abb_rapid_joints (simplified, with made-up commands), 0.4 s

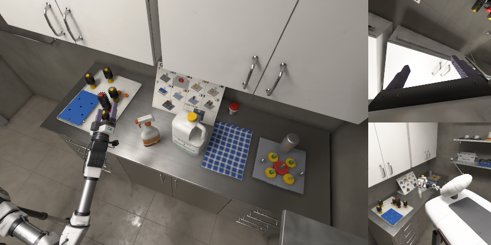R joints 74 81 -70 116 -58 15 109, 798 13 371, 67 73 16, -49 59 -64, 104. Torso joints 680. Base. Camera 695 -600 1124, 36 39 -85, 77 -64 3
MoveAbsJ [74.4,81.0,-70.5,115.6,-57.8,14.6,109.5], v10, fine, tool0;
g_MoveTo 104.0;
Set_torso [679.5];
Set_base [0.0,0.0,0.0];

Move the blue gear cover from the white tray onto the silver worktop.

MoveAbsJ [72.3,101.3,-83.8,117.0,-47.5,-6.5,127.5], v300, fine, tool0;
Set_base [0.1,0.2,0.0];
